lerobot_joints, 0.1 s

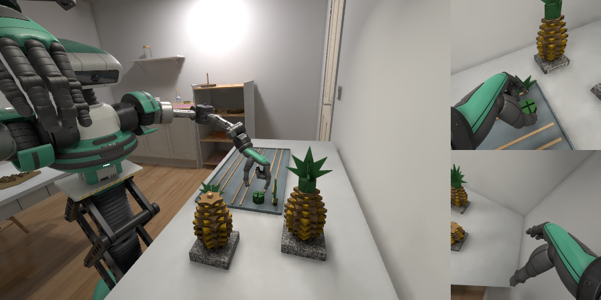R joints 119 48 -69 84 -101 99 -147, 548 -248 429, 0 0 -100, 100 0 0, 96, tips 15 -12 123, 21 106 124, 4 106 125, -13 107 122, -28 104 102. L joints 73 66 -72 101 63 -48 62, 588 249 78, 8 -40 -91, -97 -23 1, 35, tips 15 -12 124, 15 -81 125, 6 -44 74, -10 -40 66, -22 -39 60. Torso joints 253. Base. Camera 887 -351 468, -54 76 -35, 83 56 -7
{"right_j1.pos": 119.4, "right_j2.pos": 47.6, "right_j3.pos": -69.3, "right_j4.pos": 83.5, "right_j5.pos": -100.8, "right_j6.pos": 98.6, "right_j7.pos": -146.6, "right_grip.pos": 100, "right_thumb_x.pos": 15.0, "right_thumb_y.pos": -12.0, "right_thumb_z.pos": 123.1, "right_index_x.pos": 21.1, "right_index_y.pos": 105.6, "right_index_z.pos": 124.2, "right_middle_x.pos": 4.0, "right_middle_y.pos": 106.3, "right_middle_z.pos": 125.3, "right_ring_x.pos": -12.5, "right_ring_y.pos": 106.7, "right_ring_z.pos": 121.6, "right_little_x.pos": -28.1, "right_little_y.pos": 104.4, "right_little_z.pos": 102.2, "left_j1.pos": 72.6, "left_j2.pos": 65.6, "left_j3.pos": -72.1, "left_j4.pos": 101.2, "left_j5.pos": 62.6, "left_j6.pos": -48.2, "left_j7.pos": 62.5, "left_grip.pos": 36, "left_thumb_x.pos": 15.1, "left_thumb_y.pos": -12.4, "left_thumb_z.pos": 124.2, "left_index_x.pos": 15.1, "left_index_y.pos": -80.8, "left_index_z.pos": 125.2, "left_middle_x.pos": 6.1, "left_middle_y.pos": -43.6, "left_middle_z.pos": 74.3, "left_ring_x.pos": -9.8, "left_ring_y.pos": -40.0, "left_ring_z.pos": 66.4, "left_little_x.pos": -21.6, "left_little_y.pos": -39.4, "left_little_z.pos": 60.0, "t1.pos": 252.5, "forward.pos": 0.0, "left.pos": 0.0, "turn_left.pos": 0.0}

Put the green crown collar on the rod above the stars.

{"right_j1.pos": 119.4, "right_j2.pos": 47.6, "right_j3.pos": -69.3, "right_j4.pos": 83.5, "right_j5.pos": -100.8, "right_j6.pos": 98.6, "right_j7.pos": -146.6, "right_grip.pos": 100, "right_thumb_x.pos": 14.9, "right_thumb_y.pos": -12.0, "right_thumb_z.pos": 123.1, "right_index_x.pos": 21.1, "right_index_y.pos": 105.6, "right_index_z.pos": 124.3, "right_middle_x.pos": 3.9, "right_middle_y.pos": 106.3, "right_middle_z.pos": 125.3, "right_ring_x.pos": -12.6, "right_ring_y.pos": 106.7, "right_ring_z.pos": 121.6, "right_little_x.pos": -28.2, "right_little_y.pos": 104.3, "right_little_z.pos": 102.2, "left_j1.pos": 71.2, "left_j2.pos": 66.0, "left_j3.pos": -72.5, "left_j4.pos": 100.9, "left_j5.pos": 60.7, "left_j6.pos": -46.9, "left_j7.pos": 64.3, "left_grip.pos": 36, "left_thumb_x.pos": 15.4, "left_thumb_y.pos": -12.3, "left_thumb_z.pos": 124.2, "left_index_x.pos": 15.0, "left_index_y.pos": -80.4, "left_index_z.pos": 125.2, "left_middle_x.pos": 5.8, "left_middle_y.pos": -43.6, "left_middle_z.pos": 74.6, "left_ring_x.pos": -10.6, "left_ring_y.pos": -40.0, "left_ring_z.pos": 66.0, "left_little_x.pos": -21.3, "left_little_y.pos": -39.0, "left_little_z.pos": 59.2, "t1.pos": 252.5, "forward.pos": 0.0, "left.pos": 0.1, "turn_left.pos": 0.0}
